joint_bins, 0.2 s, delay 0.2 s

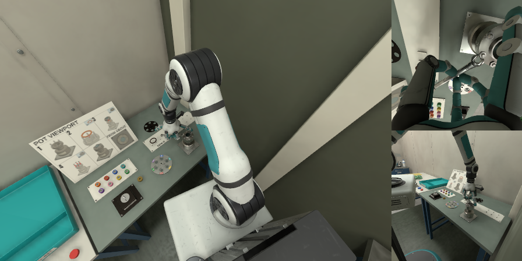R joints -8 35 111 0 33 -148, 554 67 114, 1 0 -100, -91 41 -1, 8, tips 0 -12 132, 110 -36 132, 8 10 132, -7 10 132, -111 -36 131. Torso joints 807. Camera 10 158 885, 55 -24 -80, -40 -92 0

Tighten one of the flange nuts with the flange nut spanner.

130 129 126 127 129 141 0 128 128 128 128 128 128 128 128 128 128 128 128 128 128 128 128
